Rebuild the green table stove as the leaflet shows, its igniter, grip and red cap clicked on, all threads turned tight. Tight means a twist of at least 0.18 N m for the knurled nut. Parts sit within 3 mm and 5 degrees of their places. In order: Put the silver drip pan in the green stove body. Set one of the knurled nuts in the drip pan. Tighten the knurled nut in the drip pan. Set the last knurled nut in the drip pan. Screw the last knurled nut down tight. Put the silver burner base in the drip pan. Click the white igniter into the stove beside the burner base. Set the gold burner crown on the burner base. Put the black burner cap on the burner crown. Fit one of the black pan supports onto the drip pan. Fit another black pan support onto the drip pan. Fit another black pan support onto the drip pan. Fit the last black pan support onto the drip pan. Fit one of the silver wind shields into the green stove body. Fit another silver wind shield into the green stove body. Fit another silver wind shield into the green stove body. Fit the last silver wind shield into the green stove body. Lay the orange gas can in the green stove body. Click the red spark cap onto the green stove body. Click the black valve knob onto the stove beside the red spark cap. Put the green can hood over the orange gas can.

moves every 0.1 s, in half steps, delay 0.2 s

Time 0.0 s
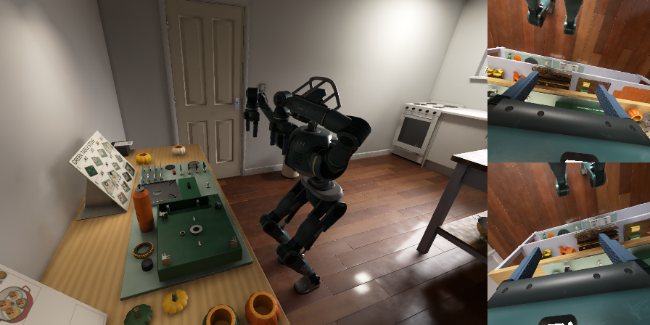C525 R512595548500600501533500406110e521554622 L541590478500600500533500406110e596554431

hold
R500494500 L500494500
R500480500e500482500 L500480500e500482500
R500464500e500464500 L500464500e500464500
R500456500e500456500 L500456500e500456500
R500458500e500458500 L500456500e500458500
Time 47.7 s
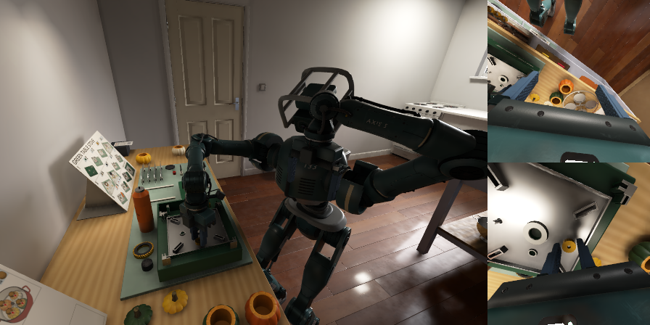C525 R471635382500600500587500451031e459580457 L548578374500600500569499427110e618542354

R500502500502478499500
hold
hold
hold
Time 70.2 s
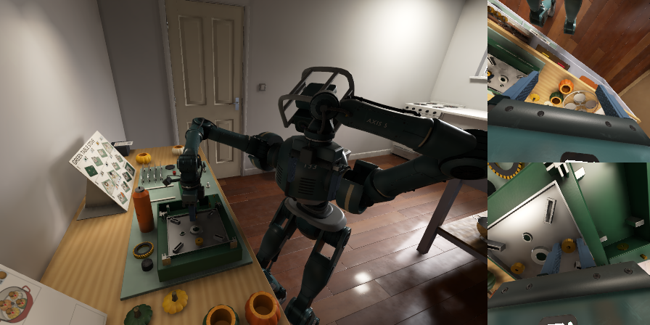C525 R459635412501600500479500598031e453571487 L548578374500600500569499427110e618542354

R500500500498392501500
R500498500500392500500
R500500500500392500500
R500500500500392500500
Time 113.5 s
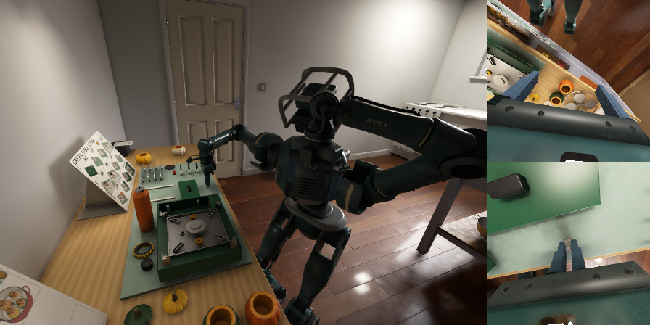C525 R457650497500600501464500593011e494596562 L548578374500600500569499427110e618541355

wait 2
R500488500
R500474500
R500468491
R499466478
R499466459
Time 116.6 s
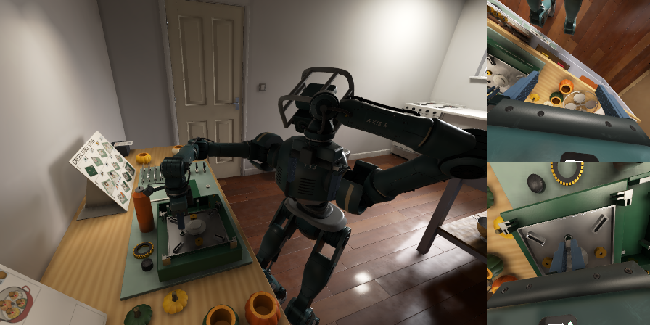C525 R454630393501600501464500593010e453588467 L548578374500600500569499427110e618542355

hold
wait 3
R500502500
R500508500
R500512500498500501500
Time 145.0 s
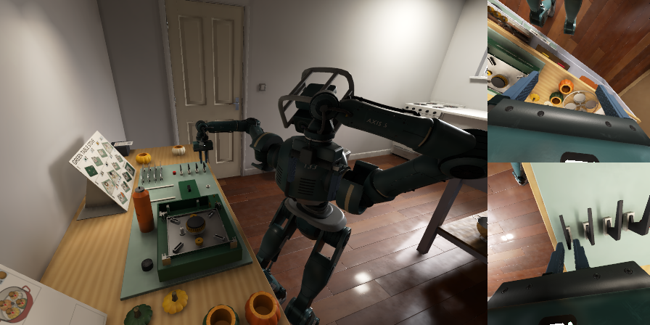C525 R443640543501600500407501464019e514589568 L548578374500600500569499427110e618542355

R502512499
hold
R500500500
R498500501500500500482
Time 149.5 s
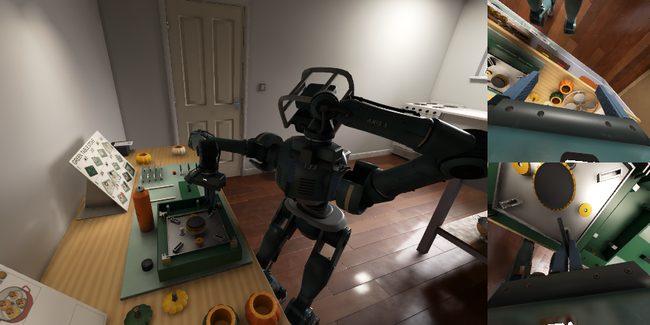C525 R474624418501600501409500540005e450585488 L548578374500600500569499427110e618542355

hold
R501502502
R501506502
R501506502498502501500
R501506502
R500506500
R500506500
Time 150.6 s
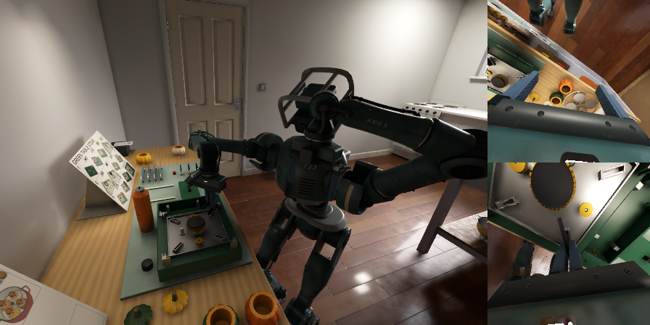C525 R474627419500600500409500541005e449586488 L548578374500600500569499427110e618542355

hold
R500506500
R500512500
R500514500
R500510500
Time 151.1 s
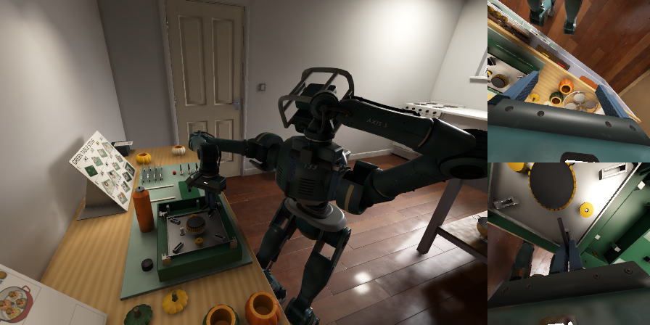C525 R474628419500600500409500541005e449587488 L548578374500600500569499427110e618542355

hold
R500502500
hold
hold
R500502500500500500510
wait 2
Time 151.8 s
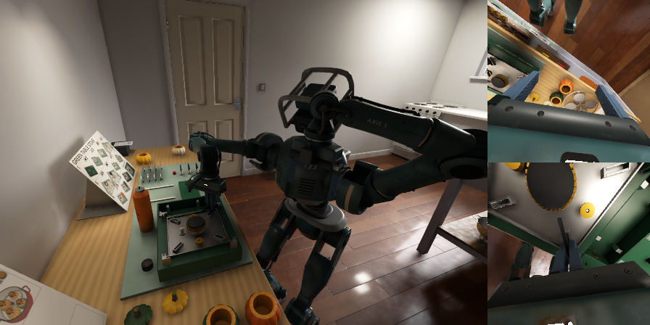C525 R474629419500600500409500541005e449588489 L548578374500600500569499427110e618542355

hold
hold
hold
R500488500
R500476500
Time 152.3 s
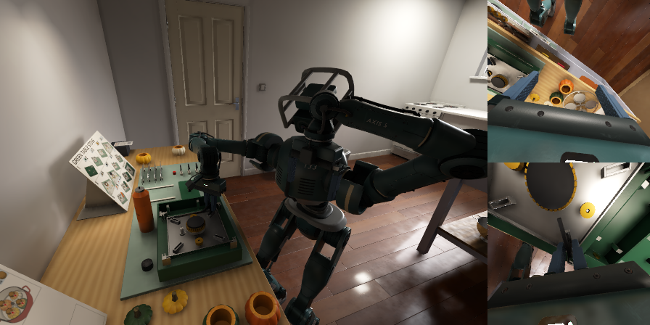C525 R474630419500600500409500541015e449588489 L548578374500600500569499427110e618542355

R500464500
R500458504500498500500
R495466518500496500500
R489476534500494500500
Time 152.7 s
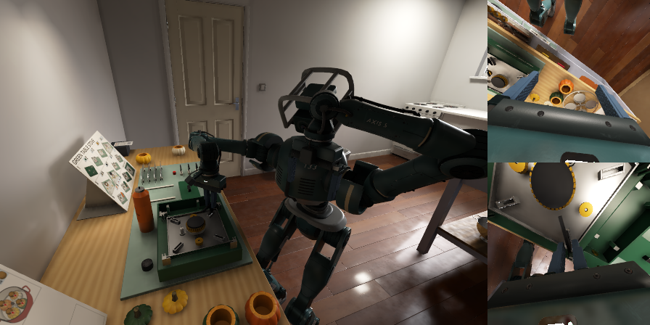C525 R474625419500600500409500541015e450586488 L548578374500600500569499427110e618542355

R482488552500492500500
R475496571500490500504
R469502587500486500500
R465506597502484499500
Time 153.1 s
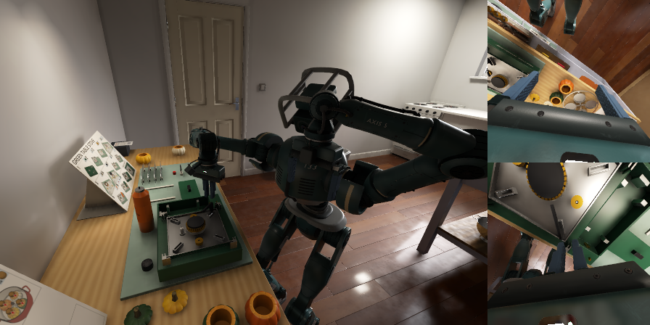C525 R472619426500600500407500537015e450585495 L548578374500600500569500427110e618542355

R465508602502482499500
R465510602502480499500
R463510603500480500500
R463510603500480500500
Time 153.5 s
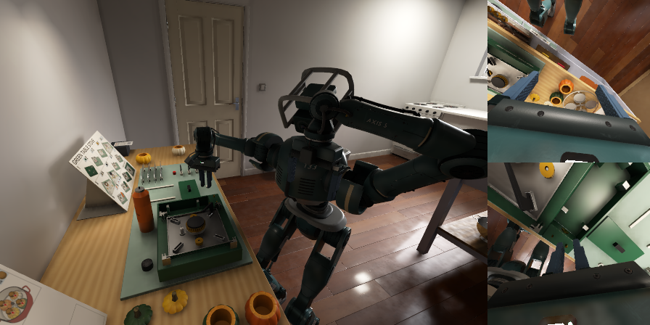C525 R465620447500600500403500526019e453589517 L548578374500600500569500427110e618542355

R465510602500478500500
R465510602502478499500
R464510600502478499500
R464510600501478502500
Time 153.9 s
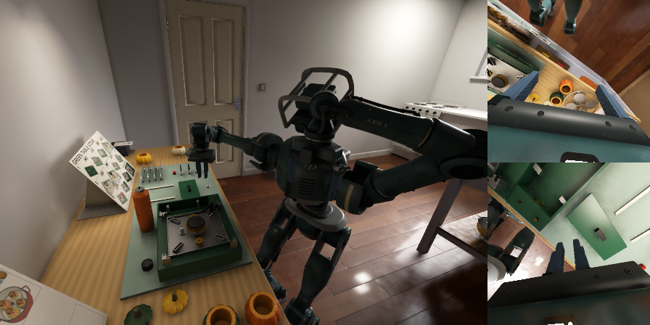C525 R457622469500600499400501510019e466594540 L548578374500600500569500427110e618542355

R463512603501478502500e567518555 Le500500500
R463510603500478500500
R464512600500480500500e560504541
R465512602503480501500e562482535 Le500500500
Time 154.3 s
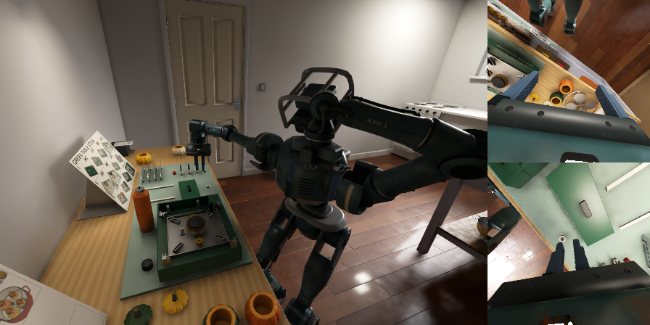C525 R449625492500600500400500493019e481597555 L548578374500600500569500427110e618542355

R465512602503480501500e560468530
R464512600500480500500e551456521
R465514597501482502500e544456515
R468518589501484502500e531476510
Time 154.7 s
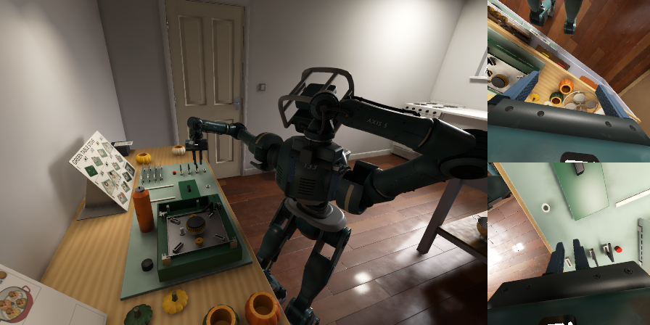C525 R441627515501600500402501478019e495594562 L548578374500600500569500427110e618542355

R472522574501488502500e518490505
R478526558501492502500
R487526534500494500500
R496524515500496500500
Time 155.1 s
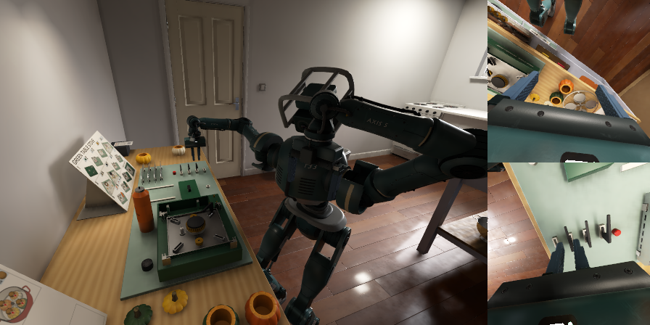C525 R434631534500600500406500467019e502588565 L548578375500600500569500427110e618542355

R500516504
R500506500
hold
hold
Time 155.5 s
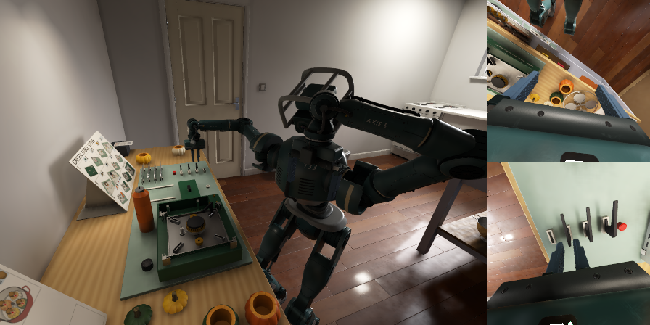C525 R432636539500600500407500464019e503588565 L548578374500600500569499427110e618542355

hold
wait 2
R500510500
R500520500502500499500
R501530502
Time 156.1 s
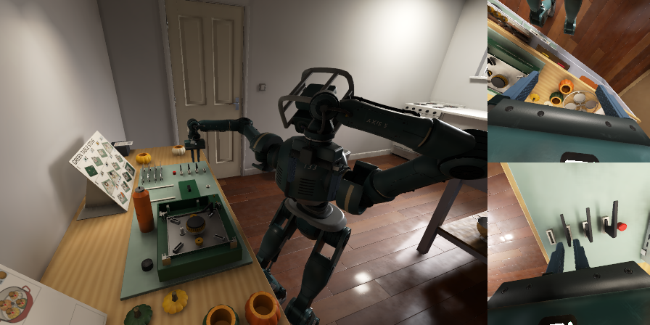C525 R432636539500600500407500464019e503588565 L548578374500600500569499427110e618542355

R500536500
R498532501
R498522501
R500510500
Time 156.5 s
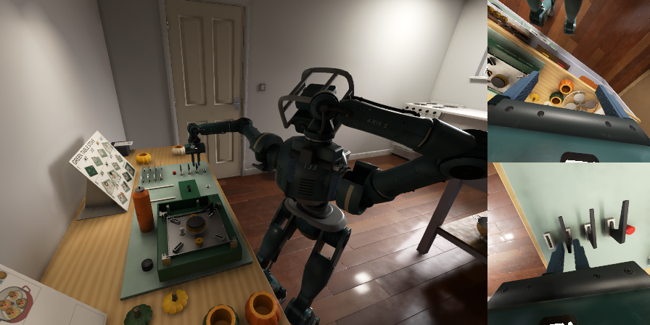C525 R432643539501600501407501464019e502588565 L548578374500600500569499427110e618542355

hold
hold
R500500500500500500482
hold
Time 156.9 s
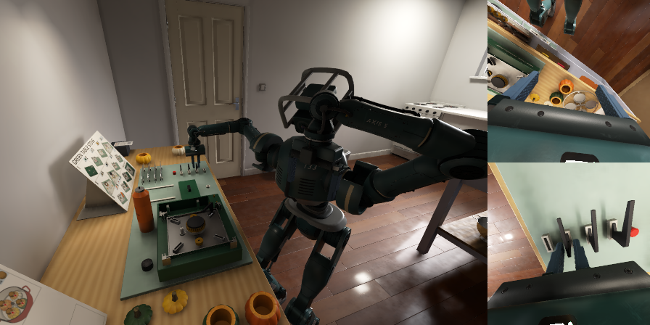C525 R432645539501600501407501464019e502588565 L548578374500600500569499427110e618542355

hold
hold
hold
hold
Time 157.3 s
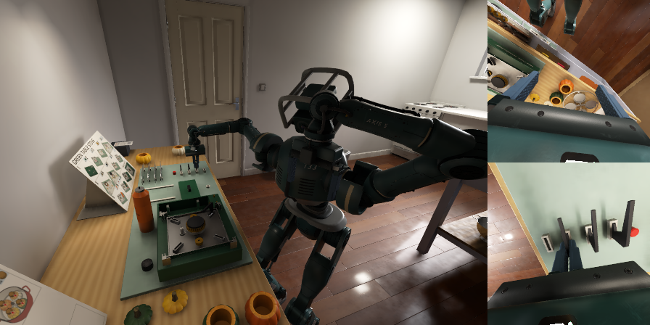C525 R432645539501600501407501464005e502588565 L548578374500600500569499427110e618542355

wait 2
R500490500
R500476500
R503466497500502500500e500502500
R505460491500504500500e500502500
R510464473500510500500e497500499
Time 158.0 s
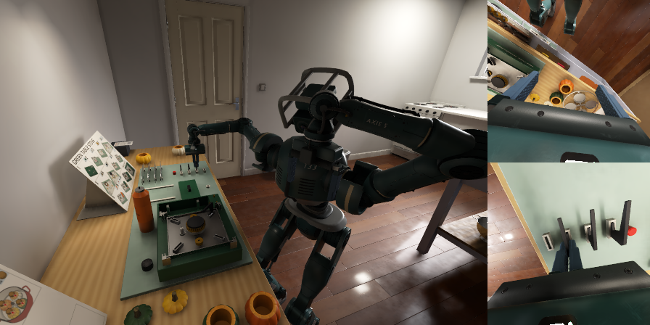C525 R432644539501600501407501464005e502588565 L548578374500600500569499427110e618542355

R516470453500516500500e492498497
R522472433500524500500e487498495
R527474419499528498500e482502495
R532476411499532498500e471504489
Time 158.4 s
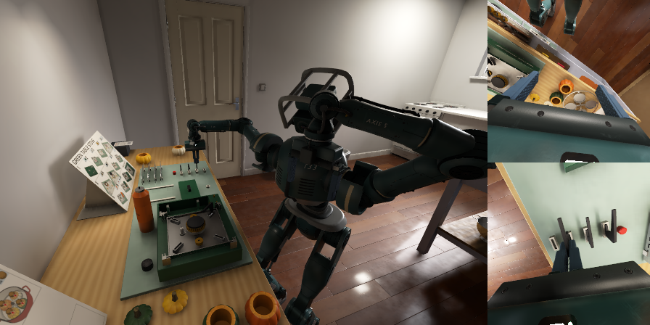C525 R434635533500600501404501471005e502588565 L548578375500600500569499427110e618542355

R533476408500536500500e468504488
R533478408500538500500e462504484
R532480411497538499500e455506479
R531482413497536499500e448512473
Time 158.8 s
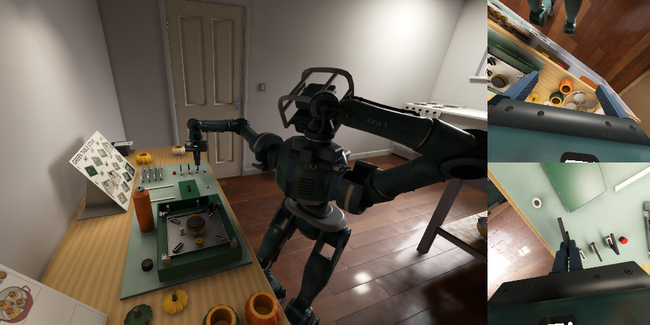C525 R441630514501600501400501495005e496588563 L548578374500600500569499427110e618542355

R528482417500536500500
R529484419500538500500
R530484420500538500500
R528482421499538498500
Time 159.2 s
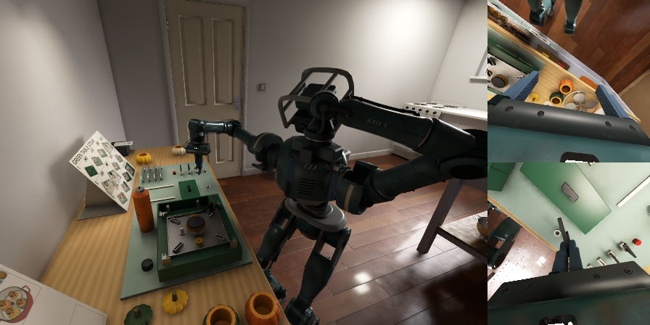C525 R448625495500600501403500523005e485590557 L548578375500600500569499427110e618542355

R528484421499536498500
R528484421500536500500
R527484424500538500500
R527484424500538500500e444508422 Le500500500
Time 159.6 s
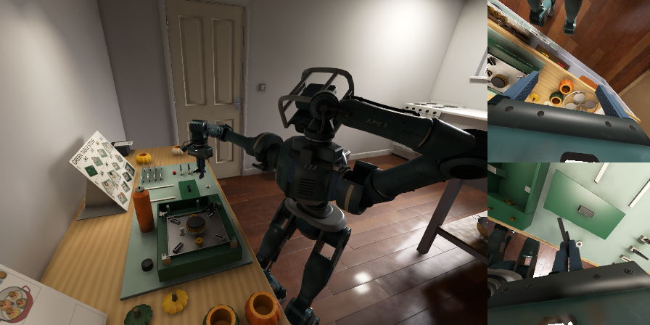C525 R454622477501600500413501549005e470594545 L548578374500600500569499427110e618542355

R527484424500538500500e453494422 Le500500500
R527482424500538500500e461486419
R529484423500536500500e467480423
R529484423500536500500e474468424
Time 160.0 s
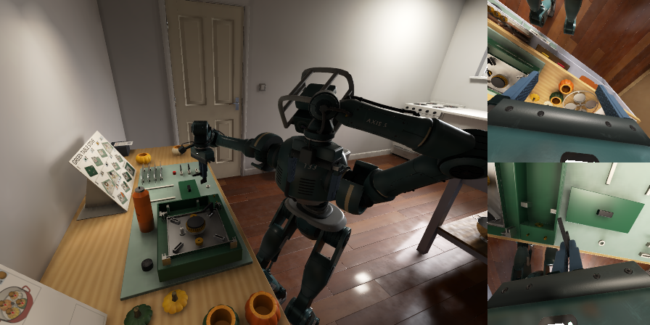C525 R459619463500600501428500569005e458596528 L548578374500600500569499427110e618542355

R527484424498538501500e482460431
R527484424497538499500e490450434
R529482423499536498500e497440435
R528482421500536500500e502436433
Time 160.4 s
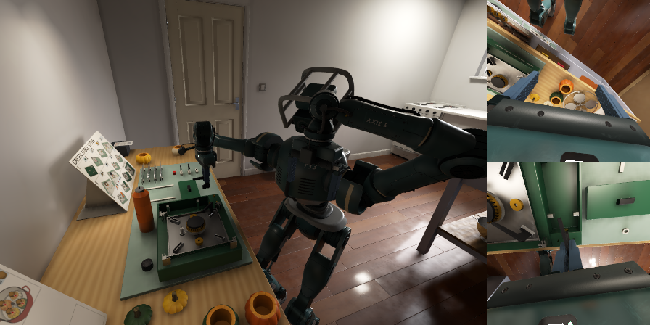C525 R466615443500600501454500589005e451589511 L548578374500600500569499427110e618541355

R527482419498538501500e507444429
R529482419498538501500
R531482418500536500500
R531484413500536500500
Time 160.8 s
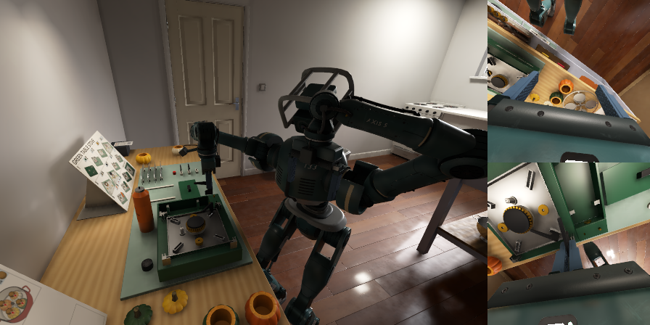C525 R472611426501600501480500598005e452576495 L548578374500600500569499427110e618542355

R532490411498536501500
R532500411498534501500
R531512413498534501500
R526528427500530500500
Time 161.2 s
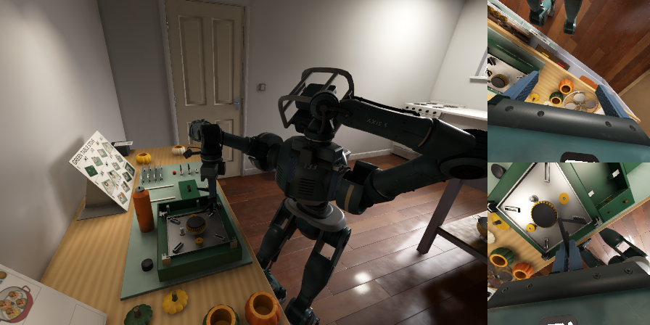C525 R479608407501600501508499600005e455570476 L548578374500600500569499427110e618542355

R520540443499524498500
R513550461497520499500
R508554479498518501500
R504546489500512500500
